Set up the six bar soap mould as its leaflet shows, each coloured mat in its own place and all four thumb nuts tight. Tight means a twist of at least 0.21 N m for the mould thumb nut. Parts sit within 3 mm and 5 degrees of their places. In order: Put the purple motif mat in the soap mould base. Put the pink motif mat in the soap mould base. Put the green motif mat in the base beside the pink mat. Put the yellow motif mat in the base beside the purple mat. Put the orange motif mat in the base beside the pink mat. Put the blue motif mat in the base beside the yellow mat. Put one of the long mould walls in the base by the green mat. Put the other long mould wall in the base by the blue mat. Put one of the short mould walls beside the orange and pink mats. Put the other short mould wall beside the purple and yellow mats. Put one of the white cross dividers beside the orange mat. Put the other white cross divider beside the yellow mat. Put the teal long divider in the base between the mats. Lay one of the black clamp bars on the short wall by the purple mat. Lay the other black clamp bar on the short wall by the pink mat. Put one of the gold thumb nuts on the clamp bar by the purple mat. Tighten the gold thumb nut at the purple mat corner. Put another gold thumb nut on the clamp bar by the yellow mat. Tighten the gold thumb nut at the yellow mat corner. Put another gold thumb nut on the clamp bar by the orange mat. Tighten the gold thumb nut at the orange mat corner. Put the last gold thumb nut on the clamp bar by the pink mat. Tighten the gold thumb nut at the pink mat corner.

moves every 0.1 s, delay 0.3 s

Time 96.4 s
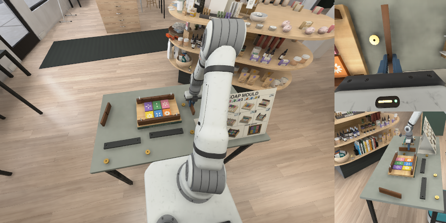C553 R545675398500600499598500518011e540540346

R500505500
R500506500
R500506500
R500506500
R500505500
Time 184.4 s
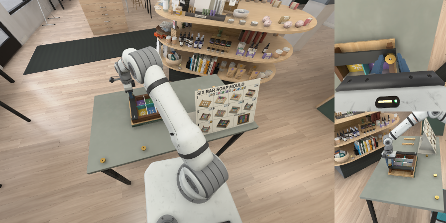C553 R439665412500600499463501593034e485560346

R500500500500445500486
R500500499500487500500
R500500499500532500500
R501500500500557500500
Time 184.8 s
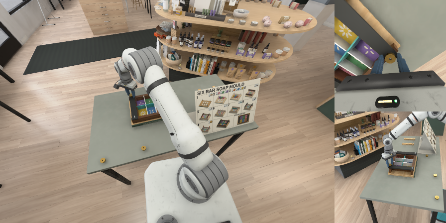C553 R439665412501600499405501530034e485560347

R501500500500563500500
R501500500500564500500
R501500500500563500490
R501500500500563500500
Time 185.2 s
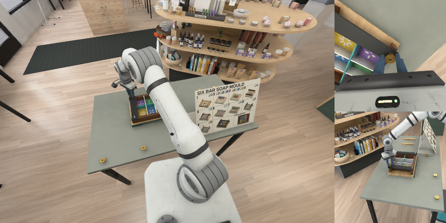C553 R439665412500600499425501567027e485560347

R501500500500563500500
R501500500500563500500
R501500500500563500500
R501500500500563500500
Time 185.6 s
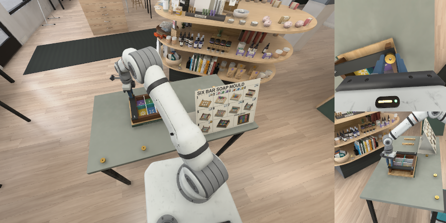C553 R439665412500600499506501600027e485560347

R501500500500563500500
R501500500500562500500
R501500500500562500500
R501500500500563500500
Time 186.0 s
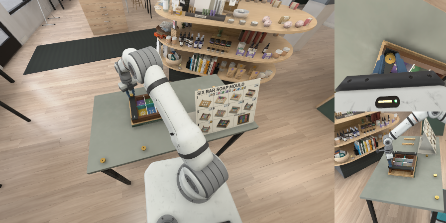C553 R439665412500600499582500557027e485560347

R501500500500563500500
R501500500500563500500
R501500500500563500500
R501500500500563500500
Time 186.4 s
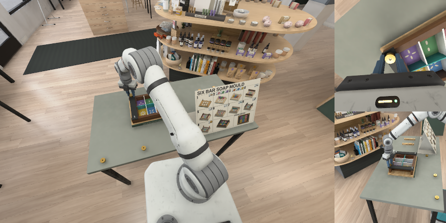C553 R439665412500600500596500472027e485560347

R501500500500563500500
R501500500500563500500
R501500500500563500500
R501500500500563500500
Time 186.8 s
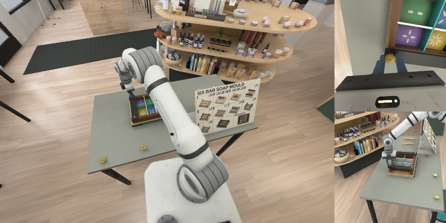C553 R439665412500600500539500408027e485560346

R501500500500559500500
R501500500500538500500
R501500500500515500500
hold
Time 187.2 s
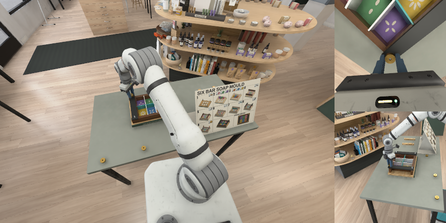C553 R439665412500600500452500412027e485560346

hold
R501500500500475500515
R501500500500450500507
R501500500500437500500
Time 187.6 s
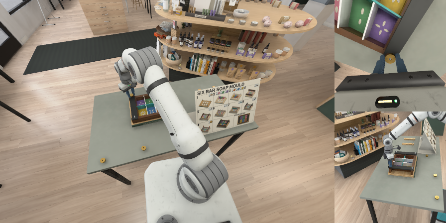C553 R439665412501600500433500426027e485560347

R500500500500436500500
R499499500500436500500
R500500499500437500500
R500500499500437500500
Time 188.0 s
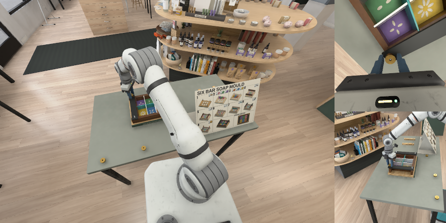C553 R439665412500600500494500400034e485560346

R500500500500437500500
R500499500500437500500
R500500500500437499500
R500499500500437499500
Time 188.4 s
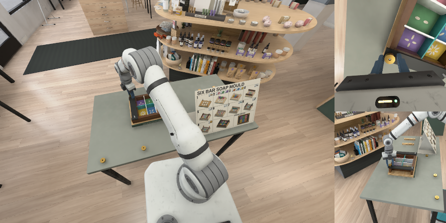C553 R439665412500600500574500433034e485560346

R500500500500437500500
R500500500500438500500
R500500500500438500500
R500499500500437500500
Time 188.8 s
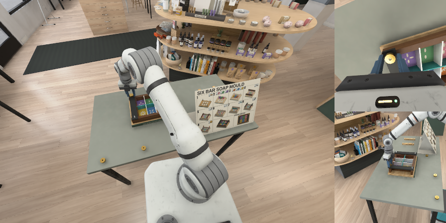C553 R439665412501600500600499505034e485560346

R500500500500437500500
R501500500500437499500
R500500499500437499500
R500499499500437500500
